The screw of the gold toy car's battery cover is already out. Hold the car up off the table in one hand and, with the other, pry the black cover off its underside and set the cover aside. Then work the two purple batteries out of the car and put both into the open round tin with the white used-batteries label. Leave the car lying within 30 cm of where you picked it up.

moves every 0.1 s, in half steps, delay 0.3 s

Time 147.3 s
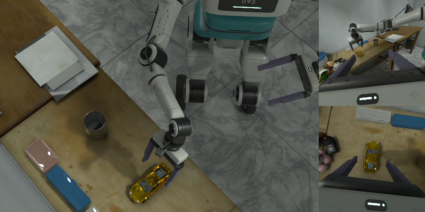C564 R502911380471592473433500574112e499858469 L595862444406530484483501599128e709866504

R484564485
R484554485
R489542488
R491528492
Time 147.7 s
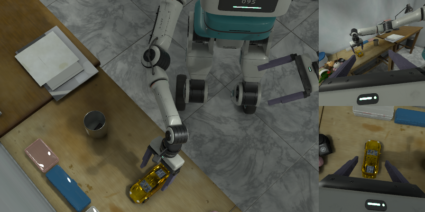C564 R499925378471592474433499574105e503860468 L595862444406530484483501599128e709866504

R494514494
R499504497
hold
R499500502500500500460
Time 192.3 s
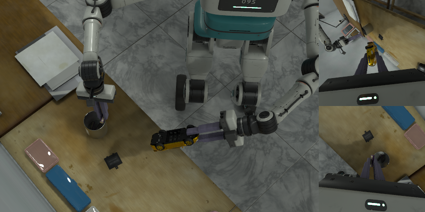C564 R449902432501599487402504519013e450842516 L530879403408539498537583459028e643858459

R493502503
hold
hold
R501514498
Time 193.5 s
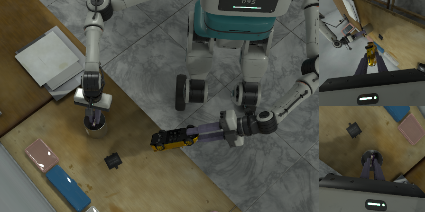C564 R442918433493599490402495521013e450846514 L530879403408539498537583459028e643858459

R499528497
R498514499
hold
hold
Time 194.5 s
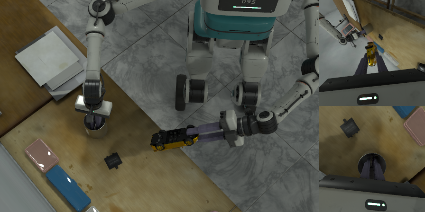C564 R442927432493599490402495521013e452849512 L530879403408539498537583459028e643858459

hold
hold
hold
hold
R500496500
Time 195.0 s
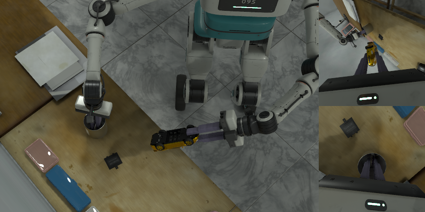C564 R442927432492599491402494521014e452849512 L530879403408539498537583459028e643858459

R502474504
R504446505 L500500500506498502500
R504418508 L500498500532486502500
R508406510498500499500 L500498500564472501500
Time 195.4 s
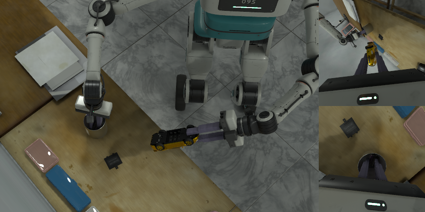C564 R442926432492599491402494521021e451848513 L530879403408539498537583459028e643858459

R519410503494490498500 L500498500586464504500
R530426494489478498500 L502500501596460503500e507488497
R544444484483466496500 L500502500600458504500
R554458476477454495540 L500498500600456504500
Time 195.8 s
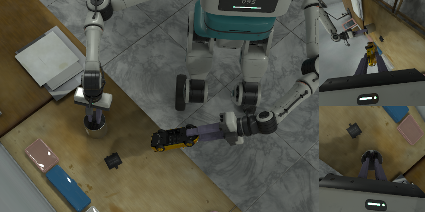C564 R443908433492599489402495520021e449843517 L530878403408540498540592494028e643857459

R561464473474450495540 L500498500600456504500e508484496
R562466471473450494540 L501498498600456504500
R565464471473448494540 L501500498602458502500
R562464474473448494540 L499500502602458502500
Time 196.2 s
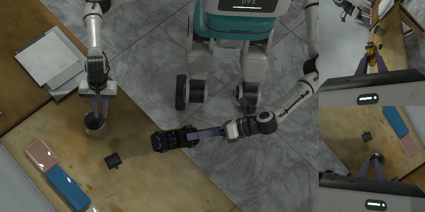C564 R454897429500596473400498492021e448841522 L530879403408539498527568569028e645854458

R564464475473448494540 L499498502600456504500e508480496
R564462475473450494500 L503498499600456504500
R566462476473450494500e498496499 L503500499600456504500
R565464478473448494500e501496491 L500500500599458503500
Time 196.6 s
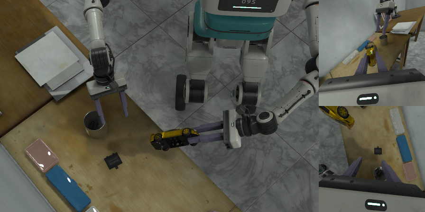C564 R469888422520588456413495451105e447840526 L530879403408539498493490599028e645850457

R562466478473450494500 L499498502589462503500
R561470480474452495500 L499498502577468503500e501478498
R564470480474452495500 L500500500548480503500e499476497
R566470479474452495500
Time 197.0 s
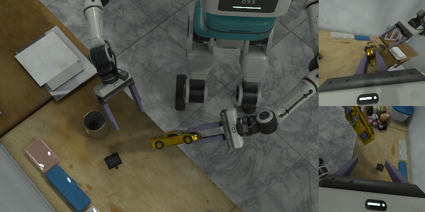C564 R482881418538578451434486426105e447840524 L530879403408539498470433568028e646847457

R567478482476454496500 L500500500503498499500
R564484482477458495500 L500500500
R561496480482468495500
R556506477487476498500
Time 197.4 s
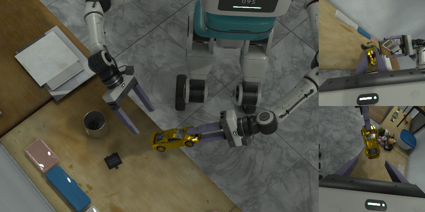C564 R496874414558568455463472411105e449843517 L530879403408539498464416541028e646843457

R553518477493484500500
R549530477496494499500
R546538477498498499500
R544538476
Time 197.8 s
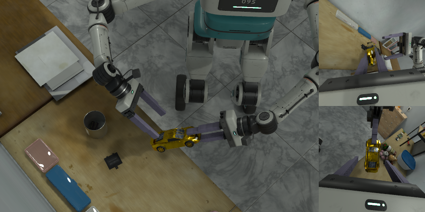C564 R510875408570561462484462409105e453847507 L530879403408539498463417541028e646843457

R538532479
R527524484500502500460
R514514493500502500460
R507504497500500500460
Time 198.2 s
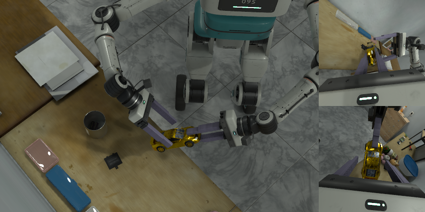C564 R519882404570560463485461409105e457851502 L530879403408540498463417541028e646843457

hold
R500500500500500500460
R501500503500500500490
R499500502500500500490
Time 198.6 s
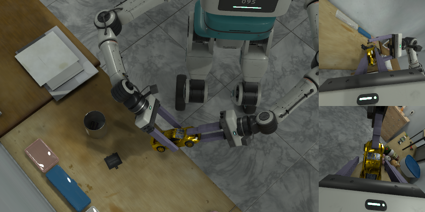C564 R522884402570561462484461409077e458851501 L530879403408539498463417541028e646843457

R499500502500500500490
hold
hold
hold
hold
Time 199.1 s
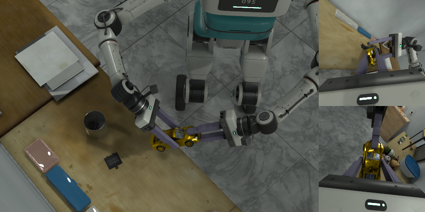C564 R522884402570560462484461409072e458851501 L530879403408540498463417541028e645843456

L499498497499498502532
hold
hold
hold
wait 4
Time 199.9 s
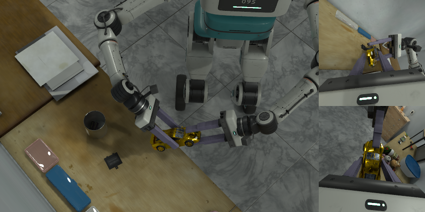C564 R522885402570561462484461409072e458852501 L530878403408539497463417541060e646843457

L509498501
L528490501
R496498499 L549478501
R478498500 L567470503
R464500496501506498500 L577466503e567468508
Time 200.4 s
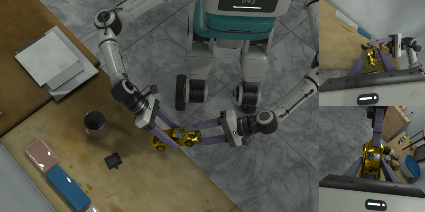C564 R521885402570560462484461409072e458852501 L532878403408539497463417541060e649843457

R461504486505518496500 L580466502e566468512
R464508474509532497500 L574468503
R473512465515546495500 L560474503
R480512461516556494500 L539484502
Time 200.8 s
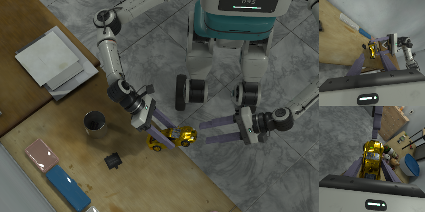C564 R516885402569560460481462409072e456851503 L547872403408539497463417541060e663837459

R482512462517558492500 L517492499
R481512464517556492500
R479514462515556491500
R481518466515558491500e509486479
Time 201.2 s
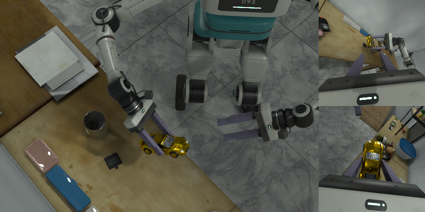C564 R510888393552564443444475421072e455849504 L558867404408539497463417541060e670835461

R483520472517558492500
R483524475517558492500
R482530476517558492500
R482532481517558492500
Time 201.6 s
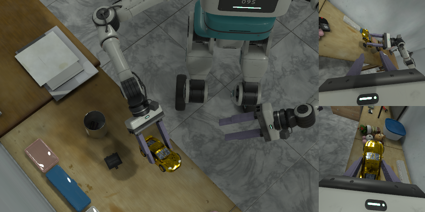C564 R506891386532568434417487445072e457847500 L558867403408539497464417541060e670835461

R482532483517558492500
R484532485517558492500
R487534484517558492500
R485534486517558492500
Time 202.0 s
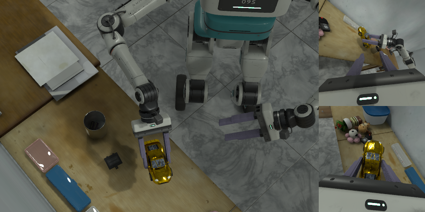C564 R502899381505577436401498490072e464848491 L558867403408539497463417541060e670835461

R486532488517558492500
R488532490516558494500
R489532488516558494500
R489534488516554494500
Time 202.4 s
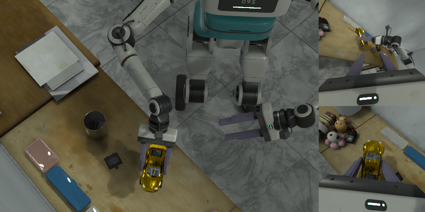C564 R499905378487584447404502528072e476850479 L558867403408539497463417541060e670835461

R492538490514546493500
R496550495511536495500
R498564496
R498568499500504500500
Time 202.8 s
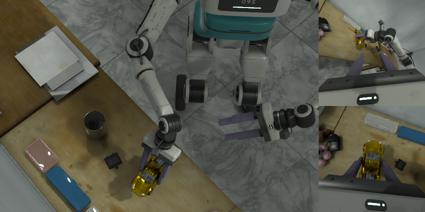C564 R497913376473591468424501565072e495850468 L558867403408539497463417541060e670835461

R498560499
R501546498
R503532499
R500520500499500502500
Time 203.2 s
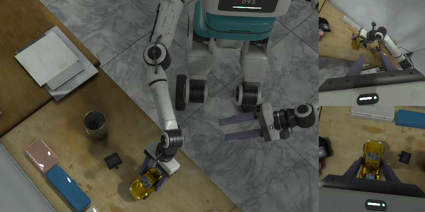C564 R496926375471592474433500574072e504854466 L558867403408539497463417541060e670835461

hold
R500502500500500500500
hold
hold
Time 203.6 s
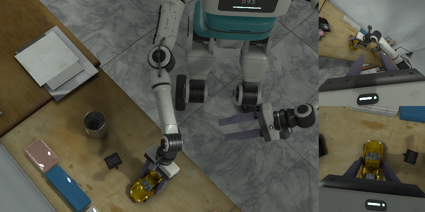C564 R496933375471592474433500574072e507857466 L558867403408539497463417541060e670835461

hold
R500500500500500500536
hold
hold
hold
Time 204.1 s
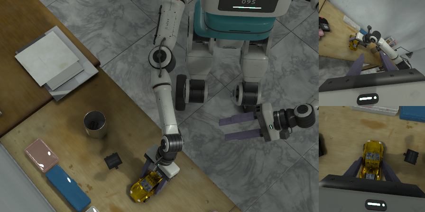C564 R496933375471592474433500574072e507856466 L558867403408539497464417541060e670835461

hold
hold
R502492501
R509472508
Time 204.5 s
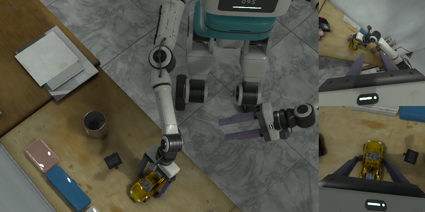C564 R496933375471592474433500574108e507856466 L558867403408539497464417541060e670835461

R516448515
R522428521
R525414524
R527410525
R525418524
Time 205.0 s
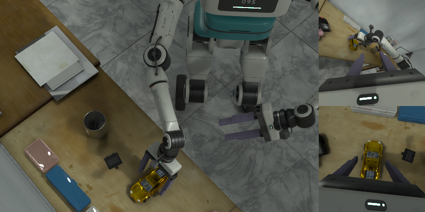C564 R499925377471592474433500574108e498853468 L558867403408539497464417541060e670835461

R521436519
R514458512
R506480506
hold
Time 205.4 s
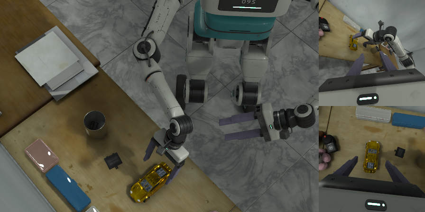C564 R504907382471592473433500574108e492847469 L558867403408539497464417541060e670835461

hold
hold
hold
hold
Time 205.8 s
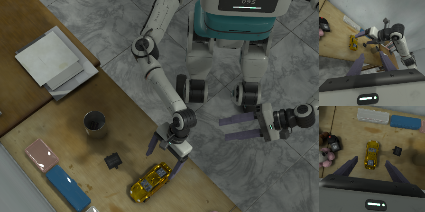C564 R506903384471592474433500574108e492846469 L558867403408539497464417541060e670835461

hold
hold
hold
hold
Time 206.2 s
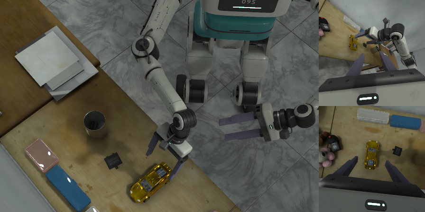C564 R506903384471592474433500574108e492846469 L558867403408539497464417541060e670835461

hold
hold
hold
hold
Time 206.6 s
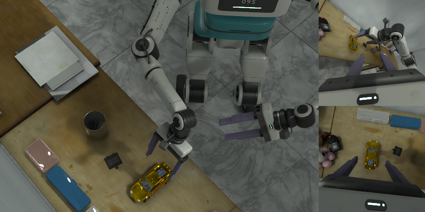C564 R506903384471592474433500574108e492846469 L558867403408539497463417541060e670835461

done
